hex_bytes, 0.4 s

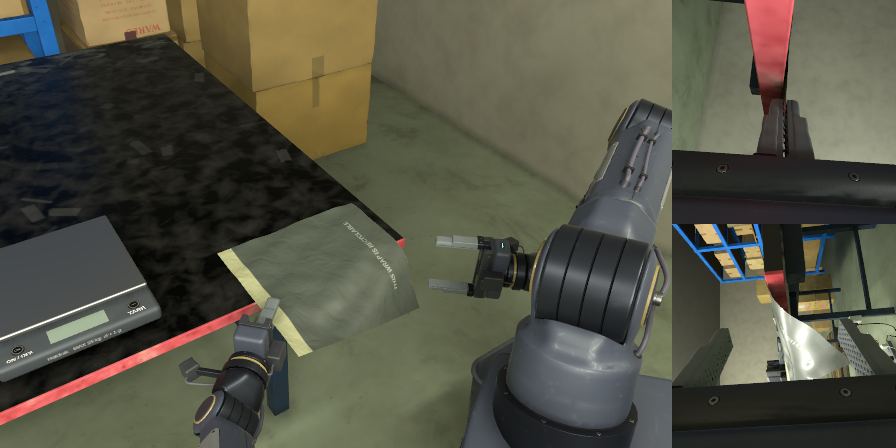R 210 741 835, -99 0 11, -1 100 -1, 95. L -85 721 696, 20 0 98, 0 -100 0, 2. Camera 1524, 2 62 79, 100 -3 0

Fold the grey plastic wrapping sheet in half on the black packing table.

80381584C8027EF7EE23E800800800800800800FFF
